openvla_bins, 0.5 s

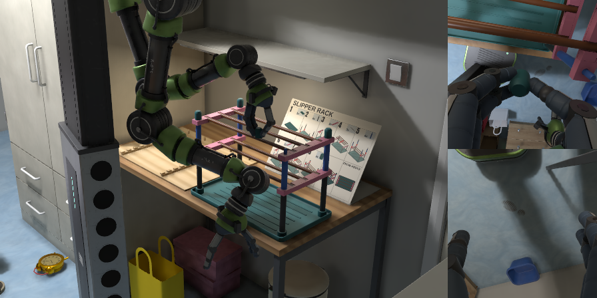R 20 303 1657, 0 92 39, 89 -18 42, 126, tips 0 -75 146, 12 74 147, -12 74 147. L 109 -54 1828, 1 92 39, 71 26 -65, 11, tips 0 14 144, 12 -15 146, -12 -13 146. Base. Camera 1007, 0 -92 -39

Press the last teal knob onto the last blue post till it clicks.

128 128 128 128 128 128 255 128 128 128 128 128 128 128 128 128 161 132 102 130 135 133 0 128 128 128 128 128 128 128 128 128 128 128 128
